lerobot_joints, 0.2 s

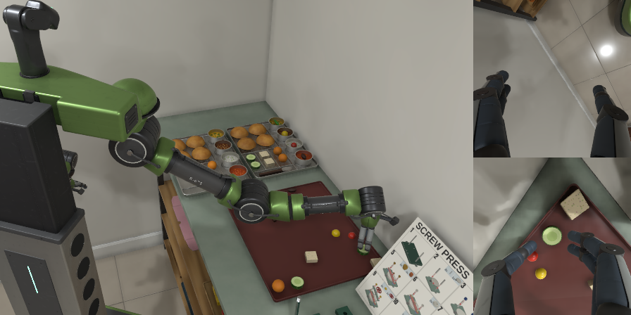R joints 76 51 48 36 -81 111, 305 -889 909, -1 -7 -100, -99 14 0, 48, tips 0 -33 145, 12 32 146, -12 31 146. L joints 9 -9 101 -10 -108 -14, 414 293 680, 37 7 -93, -93 11 -36, 126, tips 0 75 145, 12 -74 147, -12 -74 147. Torso joints 576. Base. Camera -820 -727 2002, 78 20 -59, 26 -96 3
{"right_j1.pos": 76.4, "right_j2.pos": 51.3, "right_j3.pos": 48.4, "right_j4.pos": 36.0, "right_j5.pos": -81.0, "right_j6.pos": 110.6, "right_grip.pos": 38, "right_thumb_x.pos": 0.0, "right_thumb_y.pos": -33.0, "right_thumb_z.pos": 145.4, "right_index_x.pos": 11.5, "right_index_y.pos": 31.9, "right_index_z.pos": 146.3, "right_middle_x.pos": -11.5, "right_middle_y.pos": 31.3, "right_middle_z.pos": 146.4, "left_j1.pos": 9.0, "left_j2.pos": -9.2, "left_j3.pos": 100.6, "left_j4.pos": -10.3, "left_j5.pos": -108.2, "left_j6.pos": -13.9, "left_grip.pos": 100, "left_thumb_x.pos": 0.0, "left_thumb_y.pos": 75.2, "left_thumb_z.pos": 145.4, "left_index_x.pos": 11.5, "left_index_y.pos": -74.1, "left_index_z.pos": 146.5, "left_middle_x.pos": -11.5, "left_middle_y.pos": -74.1, "left_middle_z.pos": 146.5, "t1.pos": 575.6, "forward.pos": 0.0, "left.pos": 0.0, "turn_left.pos": 0.0}

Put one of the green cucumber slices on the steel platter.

{"right_j1.pos": 76.3, "right_j2.pos": 50.7, "right_j3.pos": 44.9, "right_j4.pos": 36.0, "right_j5.pos": -77.5, "right_j6.pos": 108.1, "right_grip.pos": 39, "right_thumb_x.pos": 0.0, "right_thumb_y.pos": -33.8, "right_thumb_z.pos": 145.4, "right_index_x.pos": 11.5, "right_index_y.pos": 32.8, "right_index_z.pos": 146.0, "right_middle_x.pos": -11.5, "right_middle_y.pos": 32.1, "right_middle_z.pos": 146.3, "left_j1.pos": 9.0, "left_j2.pos": -9.2, "left_j3.pos": 100.6, "left_j4.pos": -10.3, "left_j5.pos": -108.2, "left_j6.pos": -13.9, "left_grip.pos": 100, "left_thumb_x.pos": 0.0, "left_thumb_y.pos": 75.2, "left_thumb_z.pos": 145.4, "left_index_x.pos": 11.5, "left_index_y.pos": -74.1, "left_index_z.pos": 146.5, "left_middle_x.pos": -11.5, "left_middle_y.pos": -74.1, "left_middle_z.pos": 146.5, "t1.pos": 575.6, "forward.pos": 0.0, "left.pos": 0.0, "turn_left.pos": 0.0}
